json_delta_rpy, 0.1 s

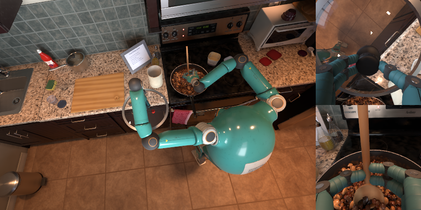R 557 73 128, 88 -16 -45, -17 -99 1, 4, tips 0 -13 130, 12 9 131, -12 9 131. L 377 500 243, -1 -1 -100, 93 37 -1, 33, tips 0 25 145, 12 -24 146, -12 -25 146. Base. Camera -85 507 1124, 43 -9 -90, -37 -93 -8

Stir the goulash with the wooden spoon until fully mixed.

{"right": {"position": {"x": -16.5, "y": 17.1, "z": 8.6}, "rotation": {"roll": 0.0, "pitch": -0.1, "yaw": 1.0}, "grip": 0.00}, "left": {"grip": 0.14}}
